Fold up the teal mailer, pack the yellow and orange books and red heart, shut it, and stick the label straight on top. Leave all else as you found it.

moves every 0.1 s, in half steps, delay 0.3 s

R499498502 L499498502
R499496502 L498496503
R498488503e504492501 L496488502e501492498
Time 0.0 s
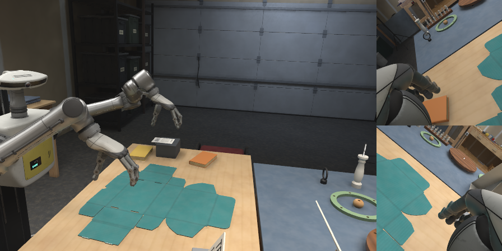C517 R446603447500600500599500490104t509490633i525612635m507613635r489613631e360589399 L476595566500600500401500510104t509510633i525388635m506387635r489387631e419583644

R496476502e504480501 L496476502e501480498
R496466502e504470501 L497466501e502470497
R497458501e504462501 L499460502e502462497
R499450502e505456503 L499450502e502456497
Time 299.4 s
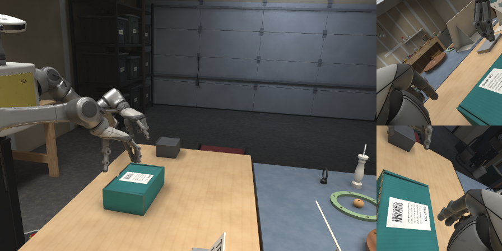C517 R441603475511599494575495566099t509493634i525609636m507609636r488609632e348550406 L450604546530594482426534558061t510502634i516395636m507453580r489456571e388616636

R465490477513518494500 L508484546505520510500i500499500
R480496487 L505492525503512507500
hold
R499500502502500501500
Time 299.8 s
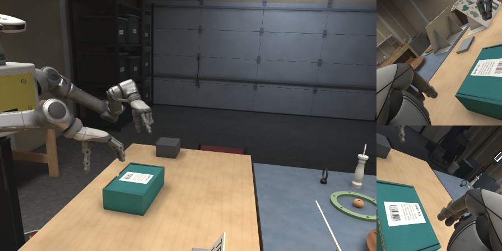C517 R430600468518598507586481548099t509493634i525609636m507609636r488609632e329552398 L451600560516597483439524576067t509506634i516392636m507453580r489456571e389602653

L499498502
R497498501
hold
hold
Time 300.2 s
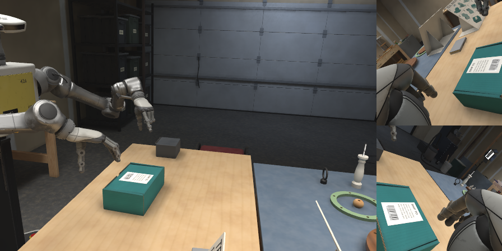C517 R428599466519598509588479543099t509493634i525609636m507609636r488609632e326552397 L452599563512598483443521579067t509506633i516392635m507453580r489456571e390599656

hold
hold
hold
hold
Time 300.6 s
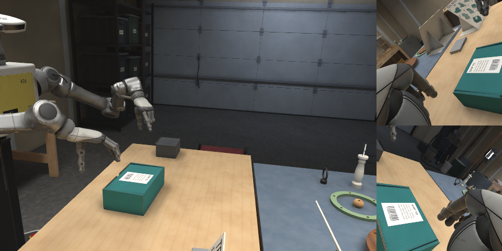C517 R428599466519598509588479543099t509493634i525609636m507609636r488609632e325552397 L452599564512598483442521579067t509506633i516391635m507453580r489456571e390599656

hold
hold
hold
hold
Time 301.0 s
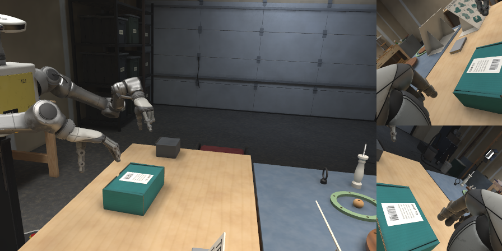C517 R428599466519598509588479543099t509493634i525609636m507609636r488609632e325552397 L452599564512598483442521579067t509506633i516391635m507453580r489456571e390599656

hold
hold
hold
hold
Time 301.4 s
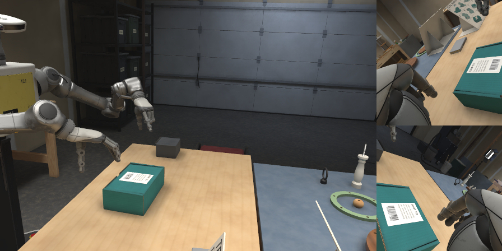C517 R428599466519598509588479543099t509493634i525609636m507609636r488609632e326552397 L452599564512598483442521579067t509506633i516391635m507453580r489456571e390599656

done
